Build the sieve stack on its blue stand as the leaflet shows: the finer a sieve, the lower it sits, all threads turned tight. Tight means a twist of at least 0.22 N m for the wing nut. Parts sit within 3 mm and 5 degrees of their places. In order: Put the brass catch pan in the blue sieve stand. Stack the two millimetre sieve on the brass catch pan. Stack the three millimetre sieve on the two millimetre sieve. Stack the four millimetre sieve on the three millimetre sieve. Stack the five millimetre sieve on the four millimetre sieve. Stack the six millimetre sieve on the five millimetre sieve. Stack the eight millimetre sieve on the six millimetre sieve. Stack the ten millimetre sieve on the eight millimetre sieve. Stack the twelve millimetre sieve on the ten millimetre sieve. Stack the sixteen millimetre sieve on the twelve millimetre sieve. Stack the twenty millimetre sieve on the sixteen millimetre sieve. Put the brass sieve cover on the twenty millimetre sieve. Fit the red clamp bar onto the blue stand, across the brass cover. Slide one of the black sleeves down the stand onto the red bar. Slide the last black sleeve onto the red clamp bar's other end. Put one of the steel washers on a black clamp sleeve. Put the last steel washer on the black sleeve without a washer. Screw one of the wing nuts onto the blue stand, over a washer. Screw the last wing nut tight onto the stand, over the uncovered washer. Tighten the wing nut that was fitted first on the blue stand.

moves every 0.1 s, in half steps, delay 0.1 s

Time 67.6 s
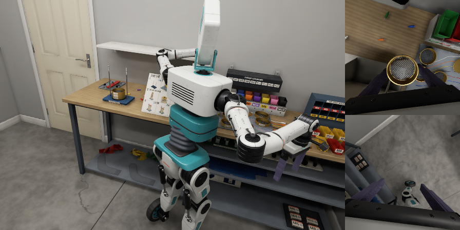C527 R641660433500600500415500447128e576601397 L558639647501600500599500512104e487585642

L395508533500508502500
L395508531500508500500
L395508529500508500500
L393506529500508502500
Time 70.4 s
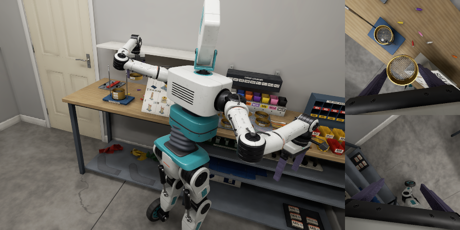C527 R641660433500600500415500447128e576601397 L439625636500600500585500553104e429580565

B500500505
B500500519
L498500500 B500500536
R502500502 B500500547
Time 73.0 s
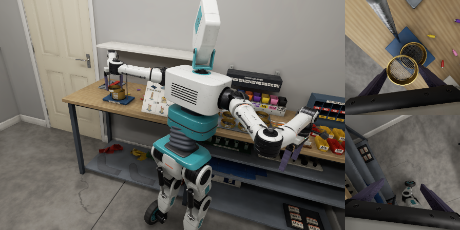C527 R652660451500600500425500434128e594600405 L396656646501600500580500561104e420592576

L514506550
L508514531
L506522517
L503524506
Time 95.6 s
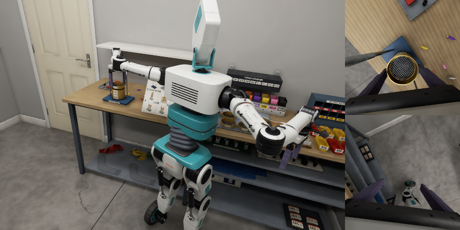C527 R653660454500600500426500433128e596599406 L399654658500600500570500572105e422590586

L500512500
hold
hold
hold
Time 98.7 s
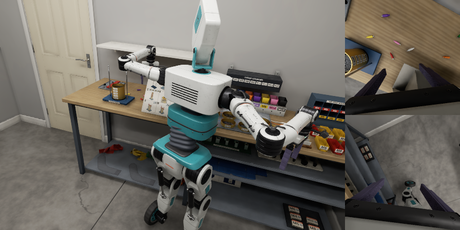C527 R653660454500600500426500433128e596600406 L467645665500600500596500527117e429592602

L624452492500508498500
L611454486
L589460485500502500500
Re500500498 L575466485500504498500e545498539
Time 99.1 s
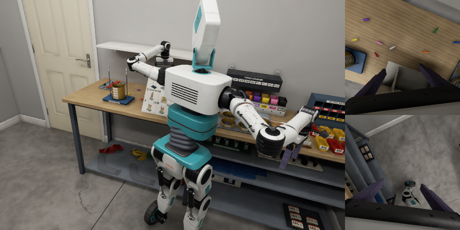C527 R653660454500600500426500433128e596600406 L493635664500600500598500521117e441596617

Re500500498 L573468483e542480532
L586460476500502500500e552464534
L599450472500502500500e563456538
L610446466500504500500e575450537
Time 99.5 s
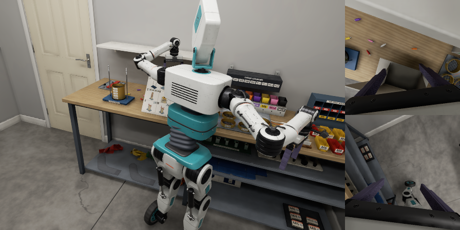C527 R653660454500600500426500433128e596600406 L510627660500600500598500519117e452592626

L617448463e580440530
L621458459500504498500e582430520
L622468455e582422508
L624484454498504498500e590436505
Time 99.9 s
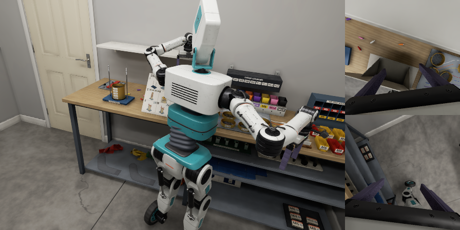C527 R653660454500600500426500433128e596600406 L539615650499600500599501516117e474574633

L624498454
L624516452500504498500
L622530451
L614544452500492498500
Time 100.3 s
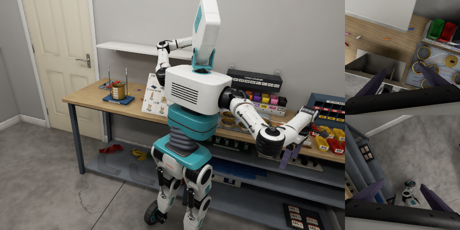C527 R653660454500600500426500433128e596600406 L562615641499600500599501514117e491569634

L608556451498480498500e592504491
L602570452498470498500
L598580454500464498500
L591590457500464498500
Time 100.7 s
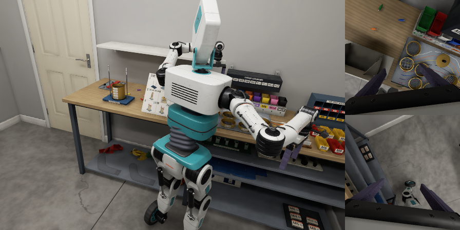C527 R653660454500600500426500433128e596600406 L586627631499600500596501527117e513569632

L587596458500466498500
L581602459500468498500
L577606461501468496500
L568608464501470496500
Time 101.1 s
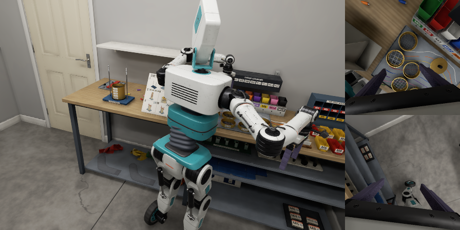C527 R653660454500600500426500433128e596600406 L605647621499600500586501551117e531577627

L562606467500474498500
L549590473500478498500
L535568479500484498500
L520538491500492498500
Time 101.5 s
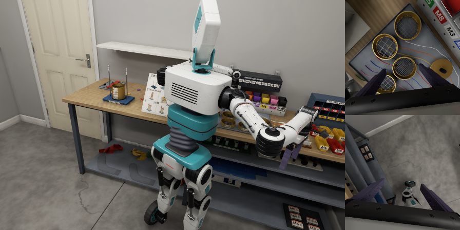C527 R654660454500600500426500433128e596600406 L620670613499600500573500568117e547591619

L507514497
hold
hold
L500516502
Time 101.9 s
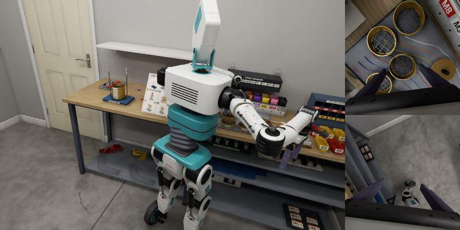C527 R653660454500600500426500433128e596600406 L621673612500600500572500570117e548592618

L500532500
L500540500
L502536502
L500522500
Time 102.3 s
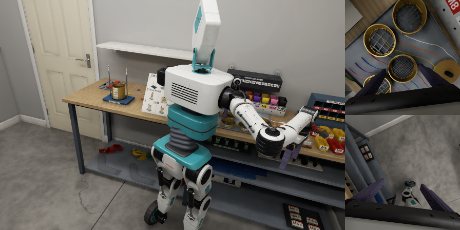C527 R653660454500600500426500433128e596600406 L621679612500600500572500570117e548595618

hold
L500500500
L500500500500502500476
hold
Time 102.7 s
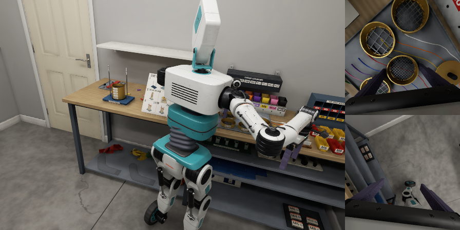C527 R653660454500600500426500433128e596600406 L621682612500600500572500569117e548597618

hold
L500500500
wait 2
L500496500
L500478500
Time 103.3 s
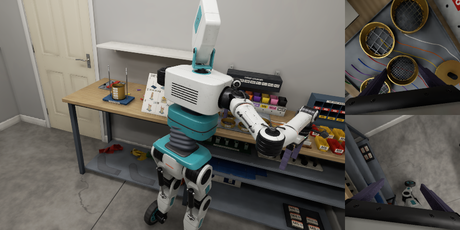C527 R653660454500600500426500433128e596600406 L621682612500600500573500569104e548597618

L500458500
L500448500
L500450500
L500468500
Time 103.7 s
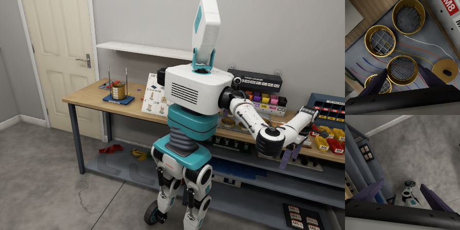C527 R653660454500600500426500433128e596600406 L621673612500600500572500569104e547592619

hold
hold
hold
L486478510500506500500
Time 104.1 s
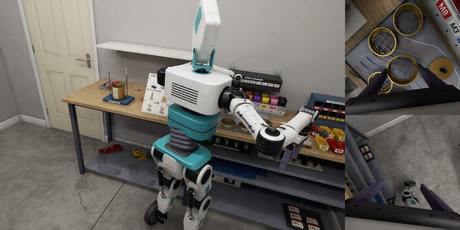C527 R653660454500600500426500433128e596600406 L621670612500600500572500569104e547591619

L469454520500516500500
L453434529500524500500
L442426534500528500500
L436422537500530500500
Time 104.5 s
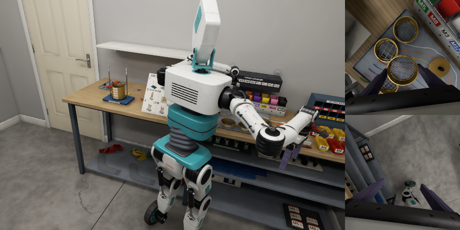C527 R653660454500600500426500433128e596600406 L614660617500600501581499558104e541586623

L432422538498532502500
L430426538498534502500
L427430540500536502500
L421434541500536502500
